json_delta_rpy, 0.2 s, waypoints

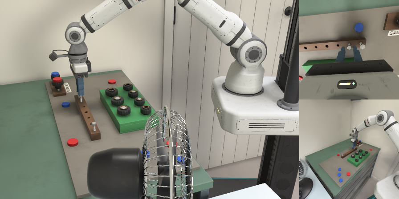R 698 77 88, 1 1 -100, 37 -93 0, 25. Camera 423 1285 658, 1 -89 -45, -100 -1 1

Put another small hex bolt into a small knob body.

{"arm": {"position": {"x": 0.3, "y": 0.0, "z": -8.3}}}
